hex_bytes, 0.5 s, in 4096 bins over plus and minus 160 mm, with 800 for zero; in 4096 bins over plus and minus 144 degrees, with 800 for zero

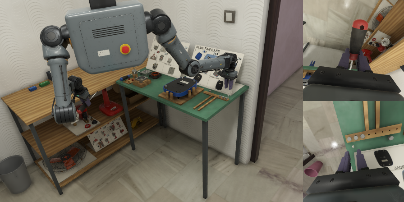R 441 848 1530, 0 100 0, -68 0 73, 22. L -514 790 1396, 3 92 38, -84 -18 51, 27. Base. Camera 933, -6 51 86, 99 11 0

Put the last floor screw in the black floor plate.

7F67EE9AB7FE8037F6C41800800800800800800FFF800800800
